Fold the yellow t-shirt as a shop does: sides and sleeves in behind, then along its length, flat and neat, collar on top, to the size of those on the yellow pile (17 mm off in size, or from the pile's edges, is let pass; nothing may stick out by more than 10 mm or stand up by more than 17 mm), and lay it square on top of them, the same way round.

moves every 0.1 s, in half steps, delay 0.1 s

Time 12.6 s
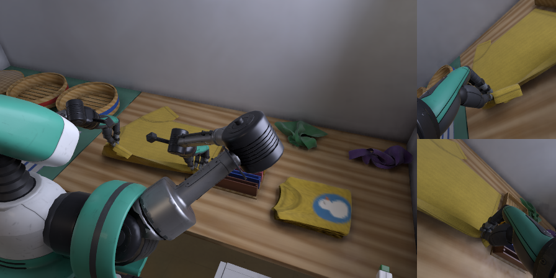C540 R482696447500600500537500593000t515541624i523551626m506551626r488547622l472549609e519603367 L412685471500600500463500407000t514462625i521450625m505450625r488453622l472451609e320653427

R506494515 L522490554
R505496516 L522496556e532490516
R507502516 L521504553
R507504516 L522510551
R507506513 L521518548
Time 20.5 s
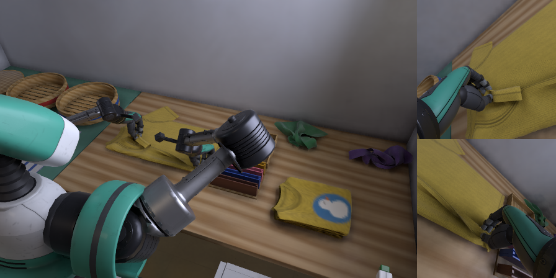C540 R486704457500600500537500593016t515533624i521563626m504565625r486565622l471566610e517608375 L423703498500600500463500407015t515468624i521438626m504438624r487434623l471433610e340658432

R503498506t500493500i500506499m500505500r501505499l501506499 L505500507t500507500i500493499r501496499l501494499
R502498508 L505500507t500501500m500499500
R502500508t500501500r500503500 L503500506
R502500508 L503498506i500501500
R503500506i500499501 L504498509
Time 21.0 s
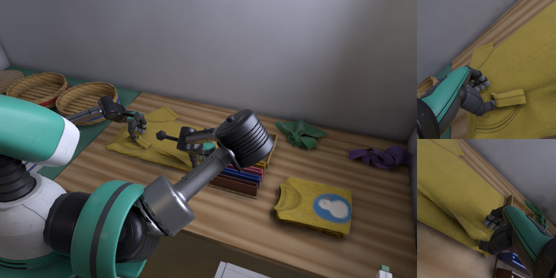C540 R486704459500600500537500593037t515521624i521573625m504573625r487572621l473575609e516608376 L424703500500600500463500407036t515479624i521427625m504428625r488427622l473425609e341657433

R503500506 L504500509
R503500506 L503500506
R503500506 L503500506
hold
hold
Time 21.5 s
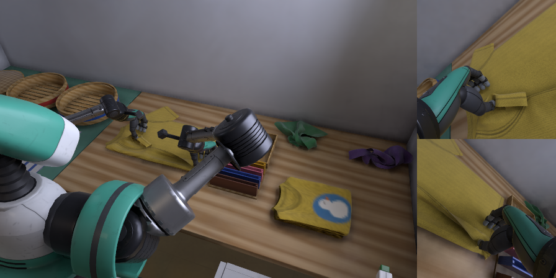C540 R487704460500600500537500593036t515521624i521572626m504573625r487573621l473575609e515608377 L425704502500600500463500407035t515479624i521428625m504428625r488427622l473425609e344657434

R500498500
hold
R501500503 L500500500
R503500506 L505500507
R503498511 L509500512
R506498515 L512498516
R506498517 L514498517
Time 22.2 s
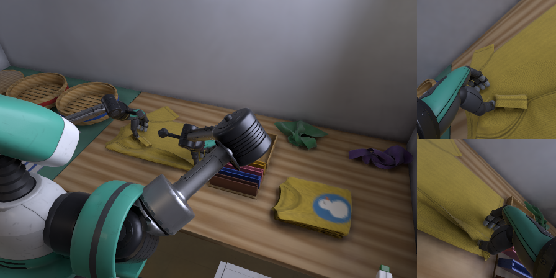C540 R488704462500600500537500593036t515521624i521572626m504573625r487573621l473575609e515608377 L426704504500600500463500407035t515479624i521428625m504428625r488427622l473425609e345656434

R505498519 L515498518
R505498519 L514498519
R507498520 L515498522
R509498521 L517498523
R507498520 L517500523
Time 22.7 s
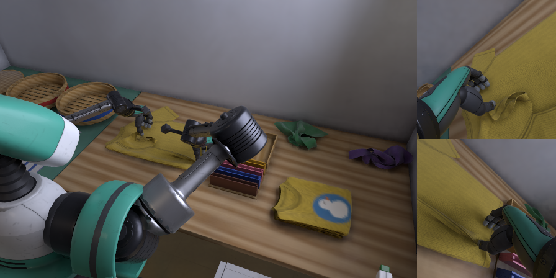C540 R489704467500600500537500593036t515521624i521572626m504573625r487573621l473575609e513609380 L430703509500600500463500407035t515479624i521428625m504428625r488427622l473425609e353655435

R507498520e500516509 L516498520
R506498522e504520505 L516496520
R507498520e501516507 L516496520
R506498517e498510508 L514500519
R506498517 L513498519
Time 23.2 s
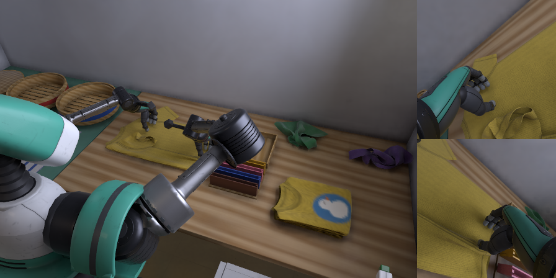C540 R491703473500600500537500593036t515521624i521572626m504573625r487573621l473575609e513612382 L434703515500600500463499407035t515479624i521428625m504428625r488427622l473425609e362653435

R506498517 L511496518
R504498514 L511496513
R502498508 L508498507
hold
hold
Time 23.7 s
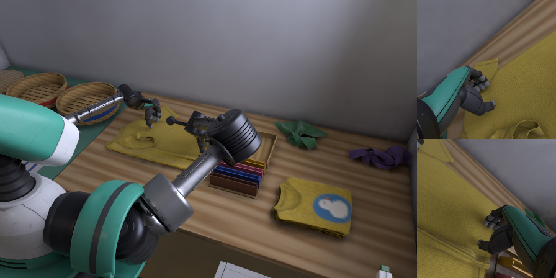C540 R493703477500600500537500593036t515521624i521572626m504573625r487573621l473575609e511613384 L437703518500600500463499407035t515479624i521428625m504428625r488427622l473425609e370650434

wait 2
L500500500
R501496498 L498494495
R499492497 L496482486
R499488497 L492474477
R497486496 L490472474
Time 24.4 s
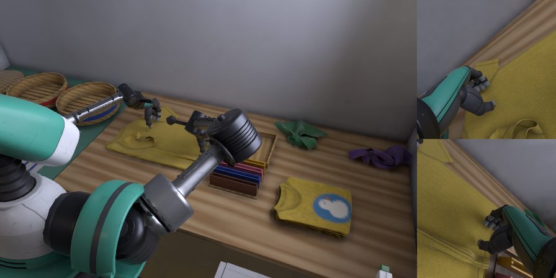C540 R493703477500600500537500593036t515521624i521572626m504573625r487573621l473575609e512613384 L437701517500600500463500407035t515479624i521428625m504428625r488427622l473425609e367650434

R497484496 L490476469498500499500
R499484497 L489484466494500499500
R499484497 L488492461489500499500
R499484497 L487494458485500498500e469500503
R499486497 L484496454485500498500
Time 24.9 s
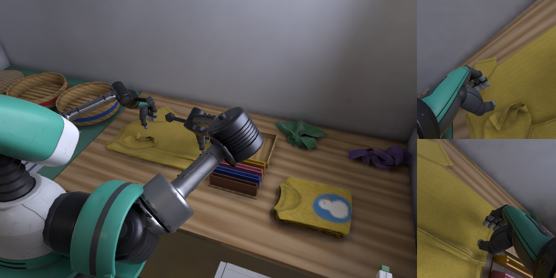C540 R492699476500600500537500593036t515521624i521572626m504573625r487573621l473575609e512611382 L434696509501600497463497407035t515479624i521428625m504428625r488427622l473425609e357652435

R498488499 L484496452483500497500
R498490499 L482496451482500499500
L482498451482500499500
L483500449485500498500
L480500450488500498500
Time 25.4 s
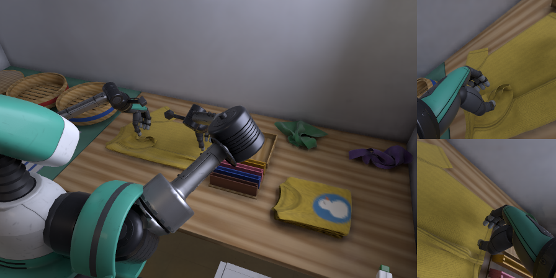C540 R492696475500600500537500593036t515521624i521572626m504573625r487573621l473575609e512610381 L430695496503598483463485408035t515479624i521428625m504428625r488427622l473425609e348653435

L480504450491500500500
L481508448
L485514457
L490516474
L495522488
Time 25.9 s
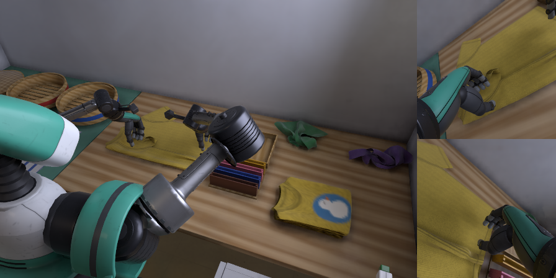C540 R492696475500600500537500593036t515521624i521572626m504573625r487573621l473575609e512610381 L425697482504597477463480409035t515479624i521428625m504428625r488427622l473425609e338658432

L502528501e501504498
L504526509
L503512515
L504502518
L506498522
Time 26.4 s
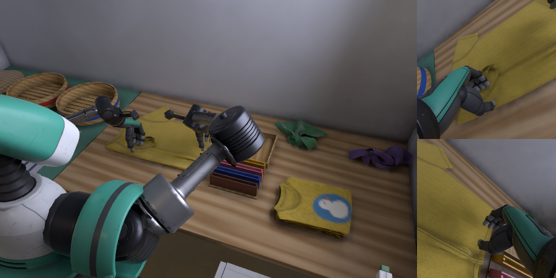C540 R492696475500600500537500593036t515521624i521572626m504573625r487573621l473575609e512610381 L425703483503597476463479409035t515479624i521428625m504428625r488427622l473425609e339658432

L506500526
L507500529
L507498532
L507498532
L506500533
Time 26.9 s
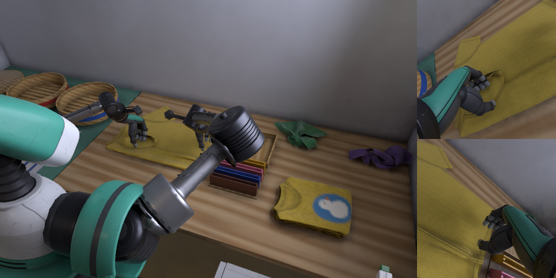C540 R492696475500600500537500593036t515521624i521572626m504573625r487573621l473575609e512609381 L427703491503597476463479410035t515479624i521428625m504428625r488427622l473425609e345657434

L508500534
L508498534
L508498534
L506500533
L506500531
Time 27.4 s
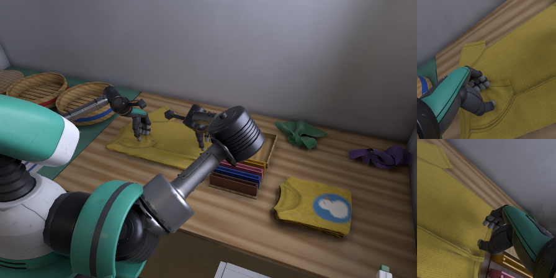C540 R492696475500600500537500593036t515521624i521572626m504573625r487573621l473575609e512609381 L429703499503597476463479410035t515479624i521428625m504428625r488427622l473425609e352655435

L507500529
L508498527
L505498524
L504498521
L503500515
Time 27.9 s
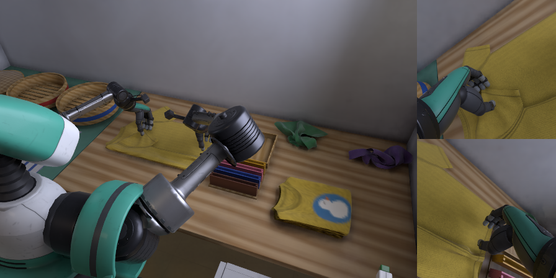C540 R492696475500600500537500593036t515521624i521572626m504573625r487573621l473575609e512609381 L431703507503597476463479410035t515479624i521428625m504428625r488427622l473425609e360652435

hold
hold
hold
hold
hold
R501484494 L497488501504500500500
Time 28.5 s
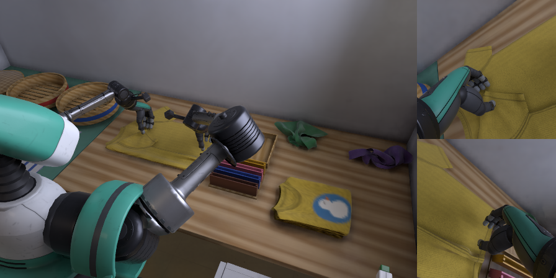C540 R492696475500600500537500593036t515521624i521572626m504573625r487573621l473575609e512610381 L431703509503597476463479410035t515479624i521428625m504428625r488427622l473425609e363651435

R503468490 L496476503509500500500
R505454487 L491470504512500502500
R504450484 L488470505512500502500
R505444482 L486478508511498501500e476490505
R506440481 L483486514511496501500
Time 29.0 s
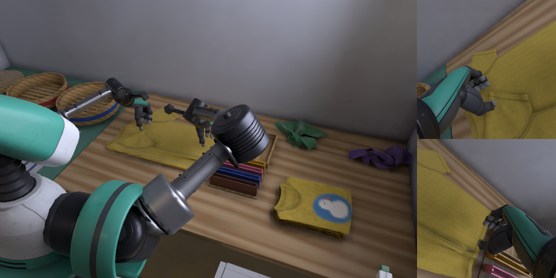C540 R493688473500600500537500593036t515521624i521572626m504573625r487573621l473575609e514606377 L429698510502599484463486408035t515479624i521428625m504428625r488427622l473425609e358651436

R508438482 L479492518511494501500
R508436482 L477492521509494500500
R506436481 L473494524508494502500
R506438481 L469494526508492502500
R506444481 L469496526508494502500
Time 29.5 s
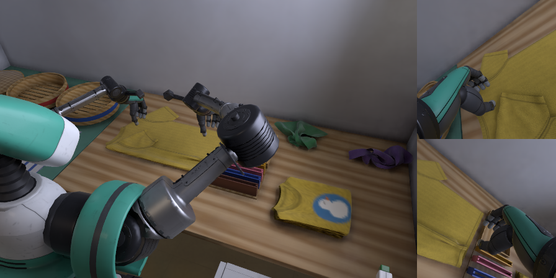C540 R495670467500600500537500593036t515521624i521572626m504573625r487573621l473575609e518599366 L423695516501600494469495405035t515479624i521428625m504428625r488427622l473425609e353649436

R507448483 L472496526508494502500
R505454487 L473498524506494501500
R504462489 L477498521504496500500
R501478494 L486500513504498500500
R501492498 L495500504
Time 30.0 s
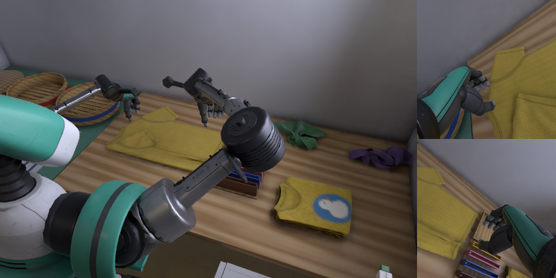C540 R497658464500600500537500593036t515521624i521572626m504573625r487573621l473575609e519597361 L416694522500600499473499404035t515479624i521428625m504428625r488427622l473425609e351649436

hold
hold
hold
R504498497500502500500
R515494494502504501500
R530490492503508504500
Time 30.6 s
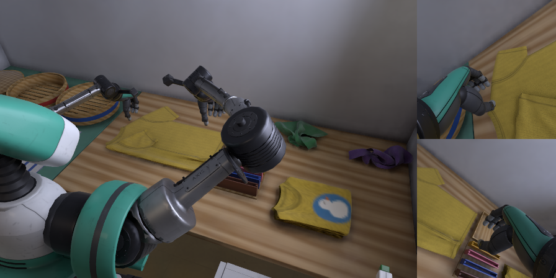C540 R497657463500600500538500593036t515521624i521572626m504573625r487573621l473575609e519596361 L415695523500600500473500404035t515479624i521428625m504428625r488427622l473425609e351649436

R545488486502512505500
R558484478503518506500e513502464
R569482470506522510500e515500453
R578480463507524513500e517506445
R584482457507526516500e519514442
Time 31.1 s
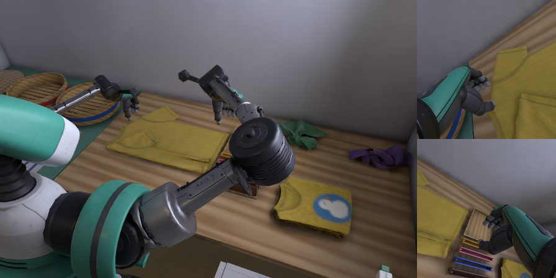C540 R510654459494600504549500587036t515521624i521572626m504573625r487573621l473575609e522597353 L415695523500600500473500404035t515479624i521428625m504428625r488427622l473425609e351649436

R586490452507528520500e521524434
R584496449510528524500e520530436
R577504445509528528500e519540433
R564514447511528534500e517550436
R552526451511526538500e516564443
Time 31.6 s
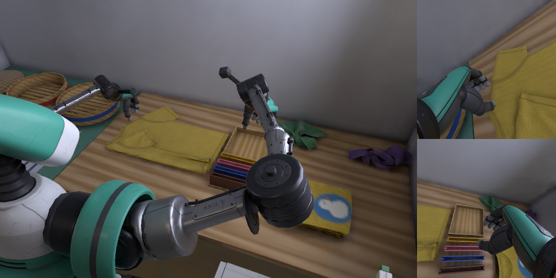C540 R532652446476596515569506572036t515521624i521572626m504573625r487573621l473575609e528605335 L415694523500600500473500404035t515479624i521428625m504428625r488427622l473425609e351649436

R536536461511522541500e514574451
R517542473511516541500e512584463
R498548487511512541500e507590479
R476554502510506540500e504588493
R457552519509498537500e499596513
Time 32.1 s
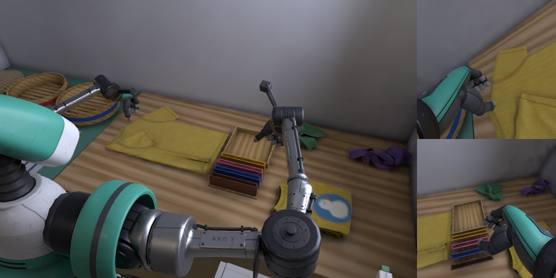C540 R538661438447579532576526560036t515521624i521572626m504573625r487573621l473575609e531626323 L415694523500600500473500404035t515479624i521428625m504428625r488427622l473425609e351649436

R436550537506492533500e498592531
R410534557508484530500e494586552
R396534563507478525500e489580565
R386518569507474516500e485564576
R378510569506470506500e482548586
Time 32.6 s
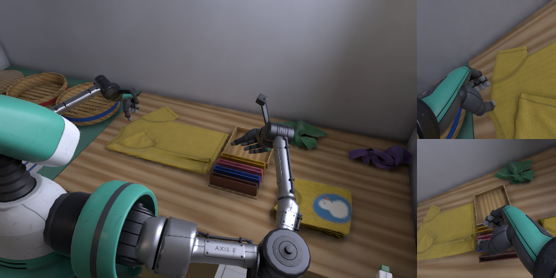C540 R519672449424557530559542569036t515521624i521572626m504573625r487573621l473575609e530649333 L415694523500600500473500404035t515479624i521428625m504428625r488427622l473425609e351649436

R380504566504466493500e480532592
R392500561503466479500e478516593
R406498557502468467500e474502591
R425494552503470458500e473488588
R441492547505472450500e473480581
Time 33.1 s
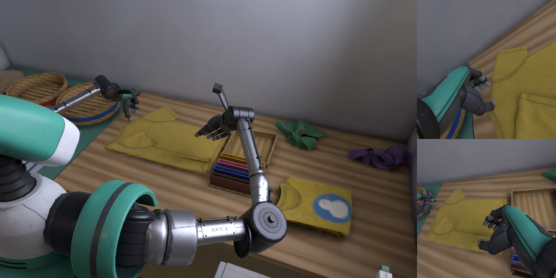C540 R489674465424565508539536585036t515521624i521572626m504573625r487573621l473575609e524657358 L415694523500600500473500404035t515479624i521428625m504428625r488427622l473425609e351649436

R457488544505476446500e472472574
R469480540505480446500e472466567
R478476536504482447500e474464559
R484470532504486452500e473466552
R489468528504490456500e476466544
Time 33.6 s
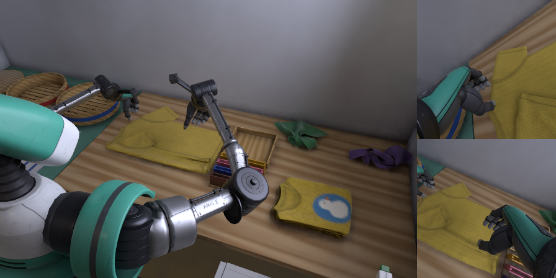C540 R479671476462593497531516594036t515521624i521572626m504573625r487573621l473575609e517649378 L415695523500600500473500404035t515479624i521428625m504428625r488427622l473425609e351649436

R492466523505492462500e479466534
R495470518505494466500e483470527
R497472514506494473500
R497480510504496481500
R499488506501498489500
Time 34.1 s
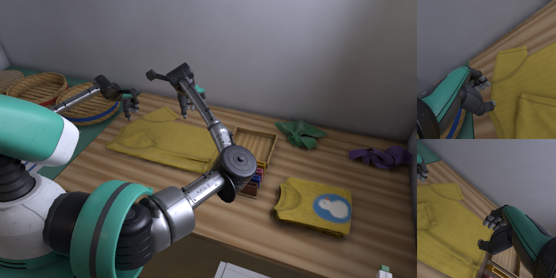C540 R479663483495600499527502596036t515521624i521572626m504573625r487573621l473575609e511641387 L415695523500600500473500404035t515479624i521428625m504428625r488427622l473425609e351649436

R499494502
hold
hold
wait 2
B501500499
B505500497
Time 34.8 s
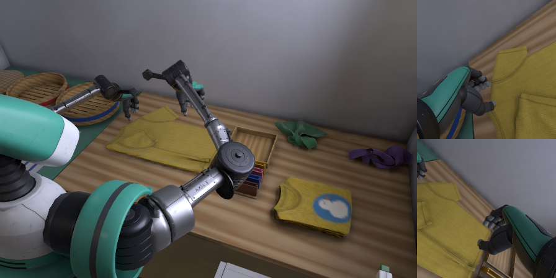C540 R479662483500600500526500596036t515521624i521572626m504573625r487573621l473575609e510640388 L415695523500600500473500404035t515479624i521428625m504428625r488427622l473425609e351649436

B512500493
B520500489
B526500485
B529499483
R501500503 B531499482
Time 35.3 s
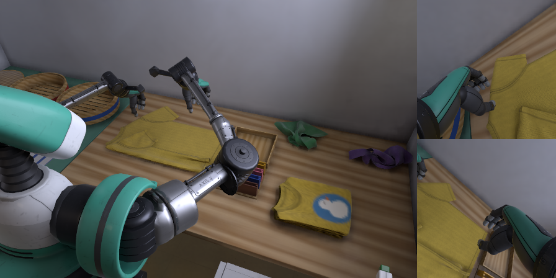C540 R485662488500600500529500596036t515521624i521572626m504573625r487573621l473575609e514640392 L423694530500600501470501405035t515479624i521428625m504428625r488427622l473425609e356649445

B532499481
B531500482
B527500484
B522500487
B516500491
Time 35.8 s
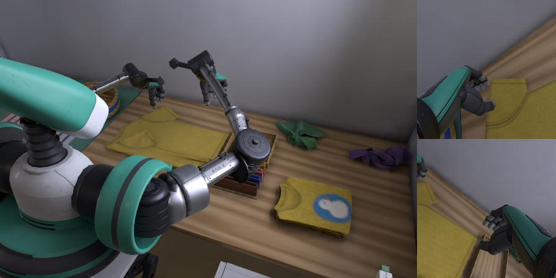C540 R500662499500600500536500593036t515521624i521572626m504573625r487573621l473575609e522640400 L441695544500600500464500407035t515479624i521428625m504428625r488427622l473425609e368649464

B509500495
hold
hold
hold
hold
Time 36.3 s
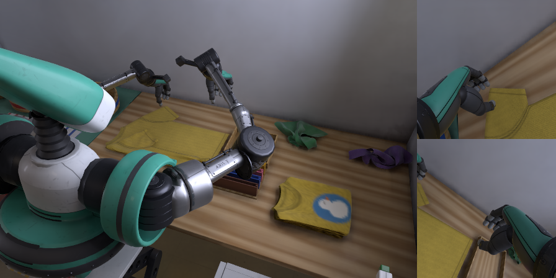C540 R504662501500600500537500593036t515521624i521572626m504573625r487573621l473575609e524640402 L446694547500600500462500407035t515479624i521428625m504428625r488427622l473425609e371649468

hold
hold
hold
R499500497
R498516499 L498500499
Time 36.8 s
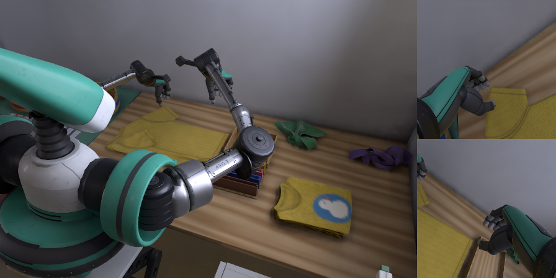C540 R504662501500600500537500593036t515521624i521572626m504573625r487573621l473575609e524640402 L445695547500600500462500407035t515479624i521428625m504428625r488427622l473425609e371649468

R498534499 L498504499
R498550499 L498506499
R498556499 L498506499
R498562499 L498506499
R498566499 L498506499
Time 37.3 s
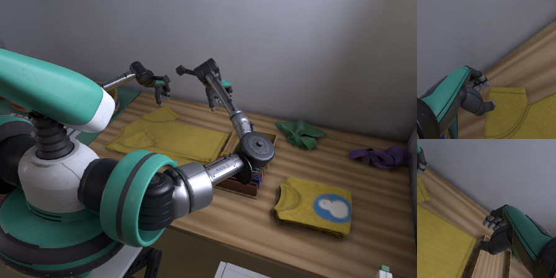C540 R503672501500600500537500593036t515521624i521572626m504573625r487573621l473575609e524644400 L445696547500600500462500407035t515479624i521428625m504428625r488427622l473425609e371650468

R498568499 L498508499
R499568497 L498508499
R499566497e500520491 L497506498
R498560499 L498504499
R498550499 L498504499
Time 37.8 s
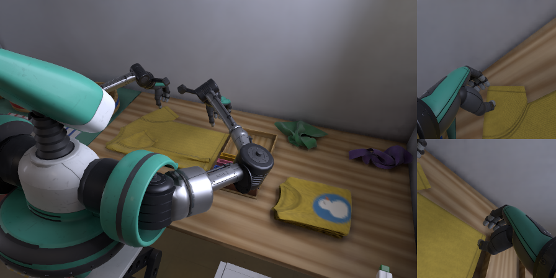C540 R503691500500600500537500593036t515521624i521572626m504573625r487573621l473575609e524652398 L444698546500600500462500407035t515479624i521428625m504428625r488427622l473425609e370651468

R498542499 L498504499
R498524499
R498508499
hold
hold
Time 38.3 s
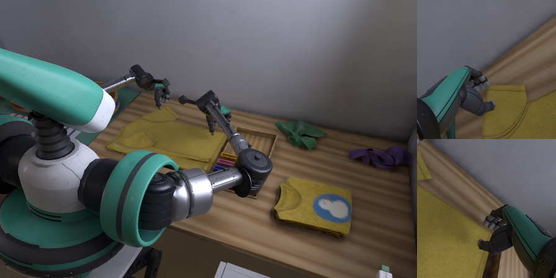C540 R503699500500600500537500593036t515521624i521572626m504573625r487573621l473575609e524655397 L444699546500600500462500407035t515479624i521428625m504428625r488427622l473425609e370651468

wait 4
R503502499 L500504500
R505512498 L502514501
R506522497 L503522502
R505524498 L503524504
R505520498 L502520501
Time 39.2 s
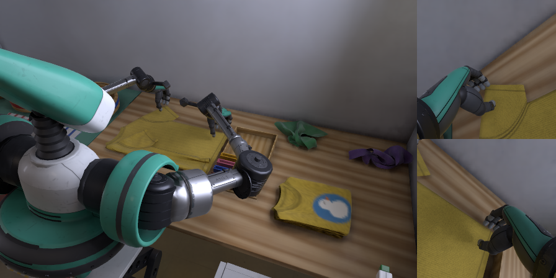C540 R504702500500600500537500593036t515521624i521572626m504573625r487573621l473575609e524656396 L445702547500600500462500407035t515479624i521428625m504428625r488427622l473425609e371652468

R503512499 L500512500
R500508500 L500506500
R498506499 L500506500
R498506499 L500506500
R500504500 L500506500
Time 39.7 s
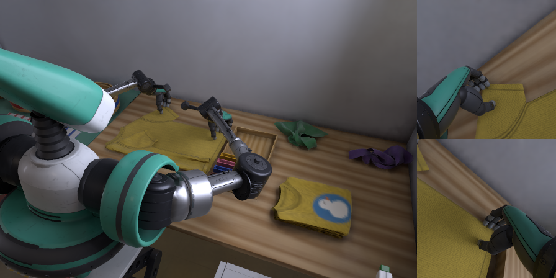C540 R504705500500600500537500593036t515521624i521572626m504573625r487573621l473575609e523657396 L445705547500600500462500407035t515479624i521428625m504428625r488427622l473425609e372654467

R500504500 L500506500
R500506500 L498506499
R500508500 L498506499
L500506500
Ri500501499 Li500499501
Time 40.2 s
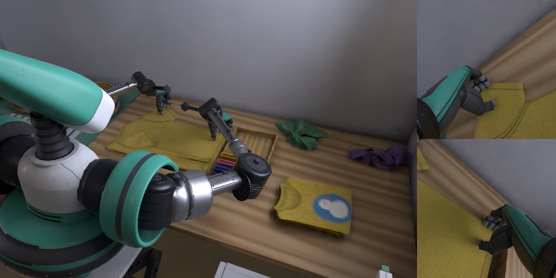C540 R504706500500600500537500593036t515521624i521572626m504572625r487573621l473575609e523657396 L445706547500600501462501407035t515478624i521428625m504428625r488427622l473425609e372654467

hold
L500506500t500501500m500499500
Rt501500500
hold
R501508498t501505500i500497501m500495500r500495500l500495500 L498506499t500496500i500506500m500505500r500505500l500505500
R498508495 L497508496
R498508492i500496500r500495500l500495500 L497508494t500496500i500507499r500505500l500505500
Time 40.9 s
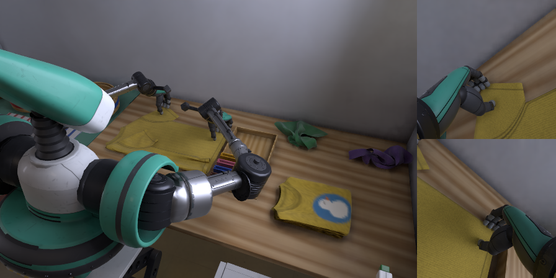C540 R504706500500600500537500593035t515522624i521572625m504571625r487572622l473574609e523658396 L445706547500600501462501407034t515478624i521429626m504428625r488428622l473426609e372654467

R497508494t500505500i500494500m500495500r500495500l500495500 L498508492t500496500i500507499m500505500r500505500l500505500
R498508495t500504500i500494500r500495500l500495500 L497508494t500497500r500505500l500505500
R499508493t500504500i500495500m500495500r500495500l500495500 L497508494t500497500i500504500m500505500r500505500l500505500
R498508492t501504500i500494500m500495500r500495500l500495500 L495508493t500497500i500503500m500505500r500505500l500505500
R498508492t500504500i500494500m500495500r500495500l500495500 L496508491t500497500i500503500m500505500r500505500l500505500
